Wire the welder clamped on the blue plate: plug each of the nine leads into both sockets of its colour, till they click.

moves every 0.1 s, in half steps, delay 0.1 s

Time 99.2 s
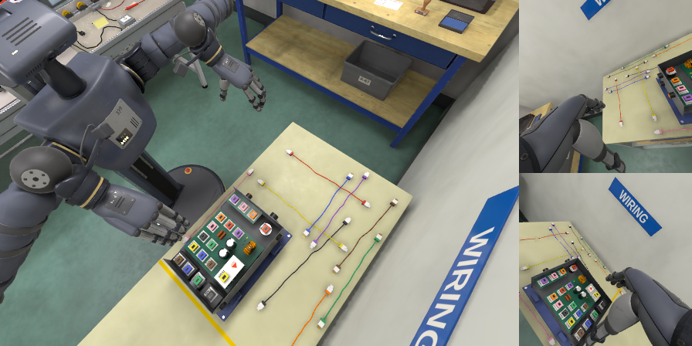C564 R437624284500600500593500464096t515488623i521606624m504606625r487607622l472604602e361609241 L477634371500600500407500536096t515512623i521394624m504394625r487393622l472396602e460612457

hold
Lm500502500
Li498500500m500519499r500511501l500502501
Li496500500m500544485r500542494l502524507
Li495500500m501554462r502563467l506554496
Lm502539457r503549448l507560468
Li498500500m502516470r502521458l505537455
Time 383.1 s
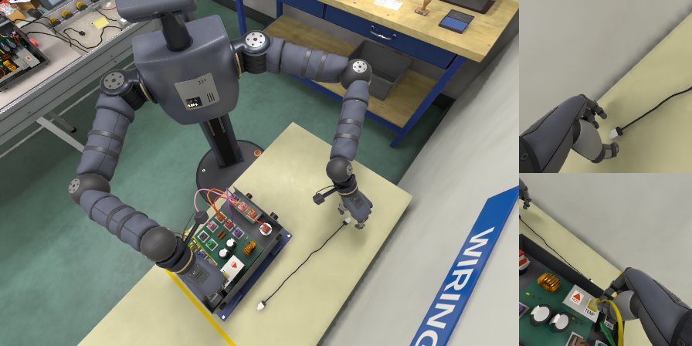C564 R460675254504600498576496435000t515540625i516554626m507545563r490543556l478542551e372644310 L563707301503600496435505576032t515486624i515421625m506457574r490460566l478461560e567641398

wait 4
R498496501
R498494501
hold
hold
Rt501511496i502489496m500500501r500500501l500500501 L500502503t500491500i500509500
R498494501t500502498i500498498m500498503r500499502l501498502 L501508502t500488500i500512500
Rt500492499i499507499m500500506r500498505l501497505 L502518503t500488500i500513500
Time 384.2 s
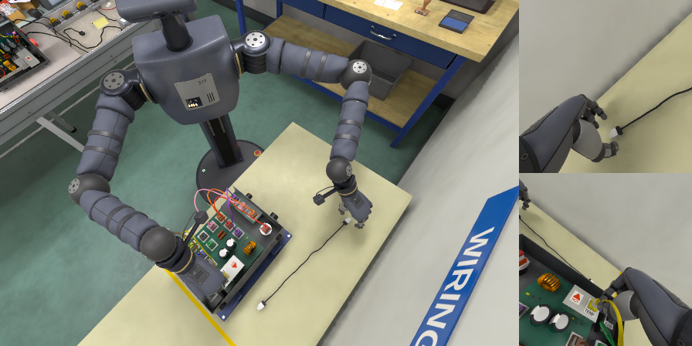C564 R460675254504600498576496435000t515540625i516555626m507545564r490543557l478541552e372644310 L563708301504600496435505576022t515479625i515428626m506457574r490460566l478461560e566642398

R497490500t500489500i499510500m500499506r500498508l501498507 L500524503t500489500i501513500
R496484498t500488500i499511500 L500524503t500489500
R494478495t500494500i500506500m500500502r500499505 L501520502t500496500i501507500
R491462491t500498500i500502500m500500502r500500502l500500502 L502514499t500496500i500502500
R489446488r500500501l500500501 L500508500t500497498i500505498
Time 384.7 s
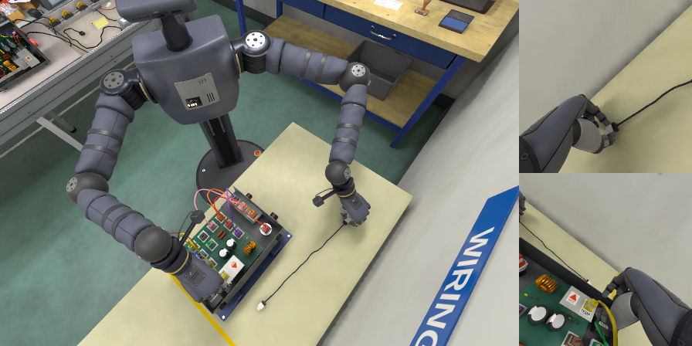C564 R459669253504600498575496435012t515528624i516566625m507544570r490540566l479539559e372641309 L563713301504600496435505576005t515469625i516440626m506457574r490460566l478461560e566644398

R492430489m499500502 Lt501491497i501509497m500500498r500500498l501499498
R495420489m499500502 L500506500t501488496i502512496m500500497r500500497
R494410492m500500502e516448498 Lm500500497r500500497l501499497
R494406492m500500502e516440501 Lt502488497m500500497r500500497
R494412492 Lm500500497r500500497l501500498
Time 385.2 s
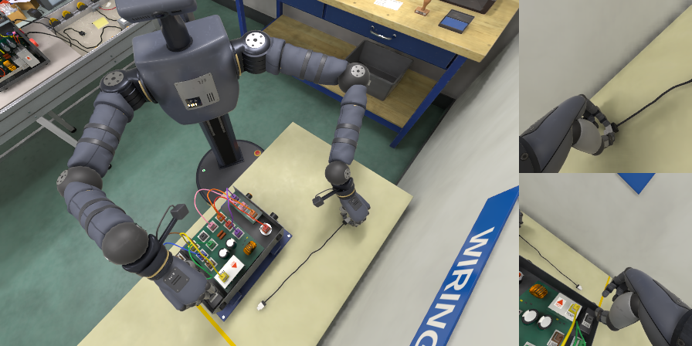C564 R457646251504600498575496435012t515528624i516566625m506544573r490541566l479539560e375629309 L563713301504600496435505576004t515468624i516442625m507456571r490460563l479460556e566644398

R493426490 Lm500500497r500500497l500500498
R491450491
R495468494 Lm500500497r500499497l500500498
R499486496
Lm500500497r500499497l500499498
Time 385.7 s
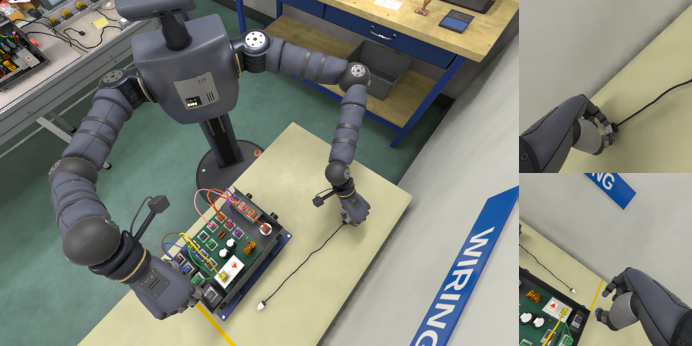C564 R455634249504600498575496435012t515528624i516566625m506544574r490541566l479539560e379621310 L563713301504600496435505576004t515468624i516442625m507456566r490459559l479460553e566644397

hold
Lm500499497r500499498l500499498
hold
hold
R500502497 Lr499498499l500499500
R502504496
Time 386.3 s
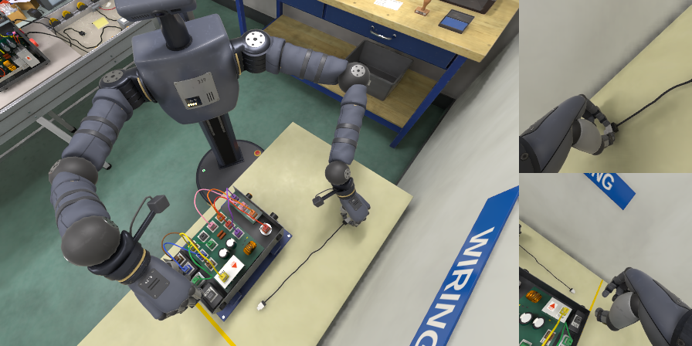C564 R455634249504600498575496435012t515528624i516566625m506544574r490541566l479539560e379621310 L563713301504600496435505576004t515468624i516442625m507455563r490458556l478459551e566644397

hold
R502502499
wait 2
R496500501502496499500 L500500500
R488500504504492499500 L499496498
R473500507508488497500 L496484495499500498500
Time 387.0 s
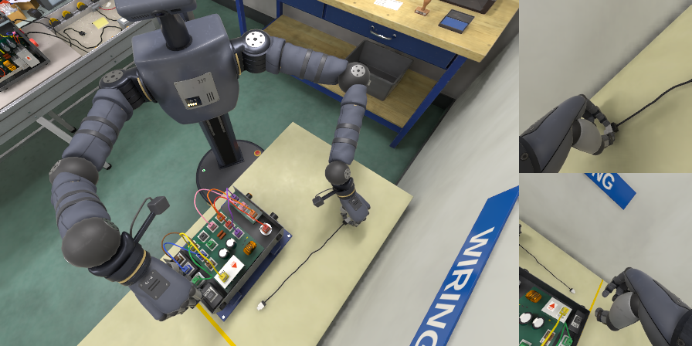C564 R455634249504600499577496436012t515528624i516566625m506544574r490541566l479539560e378622309 L563713301504600497435505576004t515468624i516442625m507455563r489457555l478458551e566643398

R459500512512482496500 L493472493
R450500516514476495500 L486462491496500498500
R444500518515474494500 L481456487495502496500
R444500518518472494500 L476450480495502496500
R446500517518472494500 L470442475495500496500
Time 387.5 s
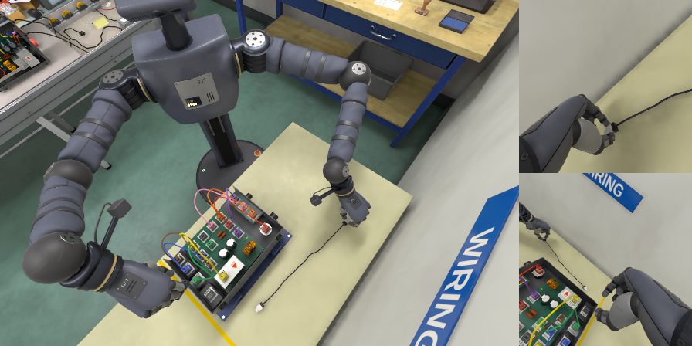C564 R443634253507599512588499452012t515528624i516566625m506544574r490541566l479539560e372625310 L560704299506600493436509576004t515468624i516442625m507455563r489457555l478458551e566641396

R453500517515474494500 L465434471494500495500
R456500514514478495500 L459428468493502493500e490476473
R468500511510486497500 L454422460491502494500e486468463
R482500506506492498500 L448422456490502493500
R492500503 L444422454490502493500
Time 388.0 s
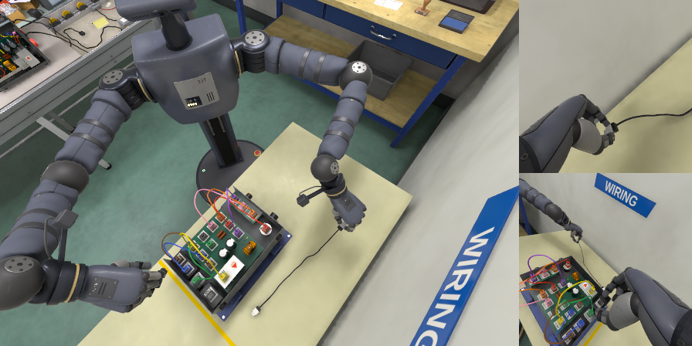C564 R432634258508596526595500470012t515528624i516566625m506544574r490541566l479539560e370626310 L549685289511598486437518576004t515468624i516442625m507455563r489457555l478458551e562634387

L443422452489502491500
L443424452489502491500
L443424452489502491500e465466451
L443424452489502491500
L443424452487502492500
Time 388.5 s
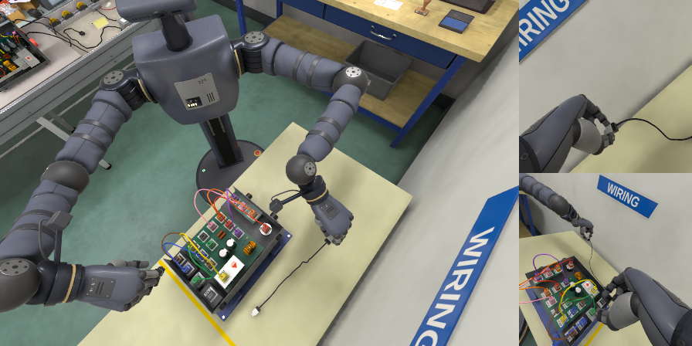C564 R431634258508596526596500471012t515528624i516566625m506544574r490541566l479539560e370626310 L534663276519595476441531575004t515468624i516442625m507455563r489457555l478458551e553627374

L442424453487502492500
L442422453489502491500
L444422454489502491500e447462457
R500500500500498500500 L446422455489502491500e446460463
L449420460487502492500e447462467
